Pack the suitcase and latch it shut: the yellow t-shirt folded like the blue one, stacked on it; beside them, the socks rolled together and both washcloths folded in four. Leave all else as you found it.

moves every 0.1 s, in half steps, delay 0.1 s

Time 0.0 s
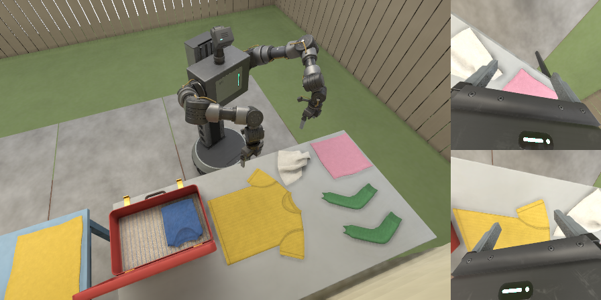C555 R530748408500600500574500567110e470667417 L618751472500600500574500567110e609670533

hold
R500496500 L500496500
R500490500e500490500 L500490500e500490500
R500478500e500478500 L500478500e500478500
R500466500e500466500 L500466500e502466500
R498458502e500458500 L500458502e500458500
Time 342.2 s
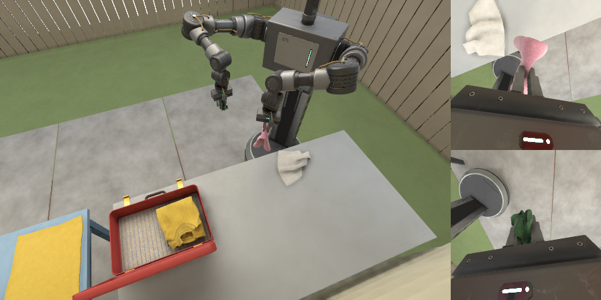C555 R493732490500600500409500459017e460636535 L548722435500600500404500527008e602629417

B500500482
B500500483
B500500484
B500500485
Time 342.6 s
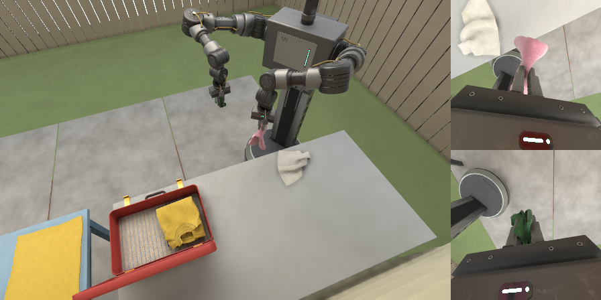C555 R490732495500600500407500463017e459636541 L543722438500600500405500532008e597629417

B500500487
B500500489
B500500491
B500500493
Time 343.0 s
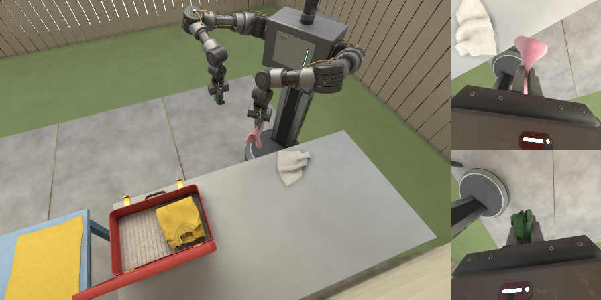C555 R488732500500600500405500467017e459636548 L539722441500600500407500536008e591629418

B500500495
hold
B500500492
B500500480
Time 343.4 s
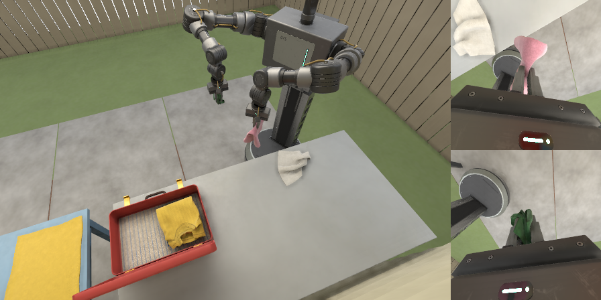C555 R488732502500600500405500468017e459636549 L537722442500600500407500537008e590629418

R500500502 B500500463
R497500506 L497498506 B500500448
B500500437
L497498506 B500500430
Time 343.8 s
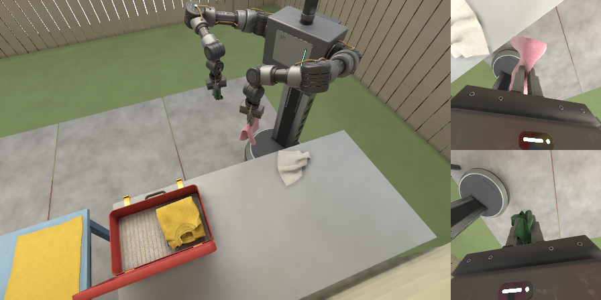C555 R484732516500600500402500480017e462636571 L526722450500600500412499548008e572629422

R502500502 L500500502 B500500427
L500500500500502500500 B500500428
B500500434
B500500443
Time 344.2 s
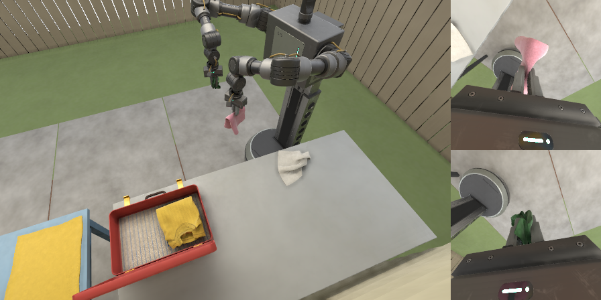C555 R480732543500600500400500501017e470637600 L508722470500600500424500565008e547629433

L502500498 B500500456
L503500496 B500500472
R501498496 B500500488
R501498492 L503500493 B502500498
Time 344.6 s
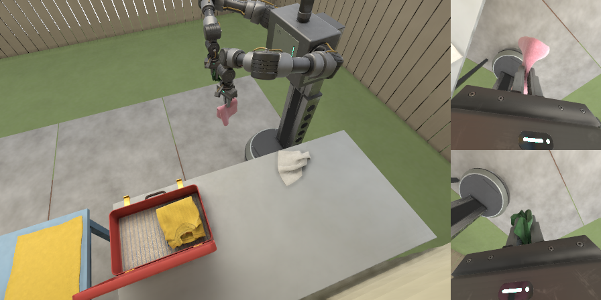C555 R481732558500600499401500511017e475637612 L500722482500600500431500573008e538629438

B507500501
B512500501
B517500500
B522500500
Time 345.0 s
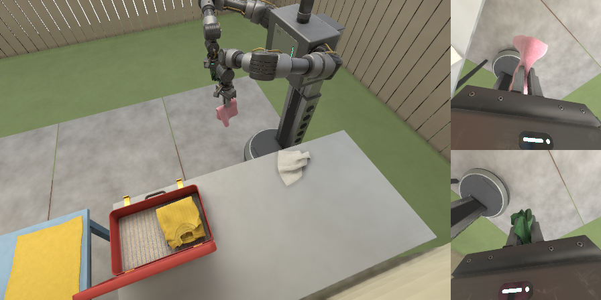C555 R478731556500600500401500512017e471637610 L498722480500600500432500573008e533629436

B526500500
B531500500
B536500500
B540500500
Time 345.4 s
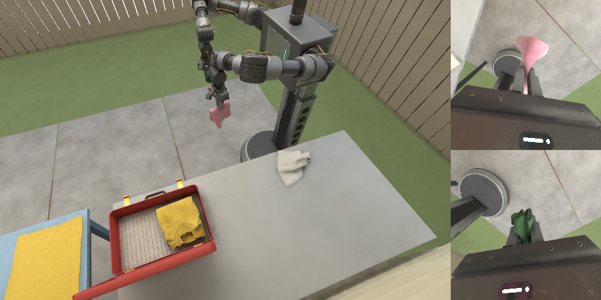C555 R469732552500600500401500512017e463637607 L488722476500600500432500573008e525629433

B544500501
B548500500
B553500500
B556500500
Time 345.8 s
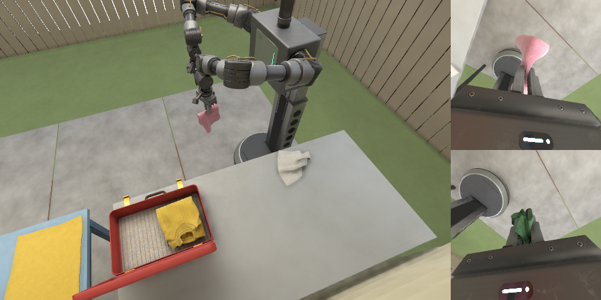C555 R453732545500600500401500512017e447637600 L472722469500600500432500573008e509629426

B559500500
B562500500
B565500500
B567500500
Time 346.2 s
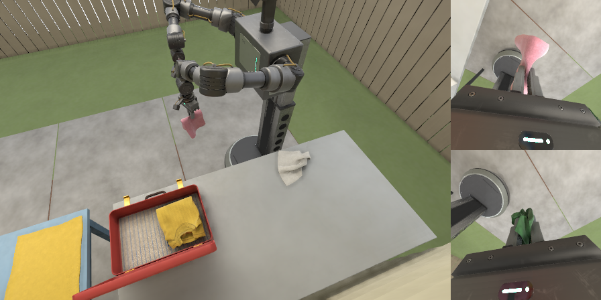C555 R430732535500600500401500512017e424637590 L449722459500600500432500573008e486629416

B570500500
B572500500
B573500500
B575500500
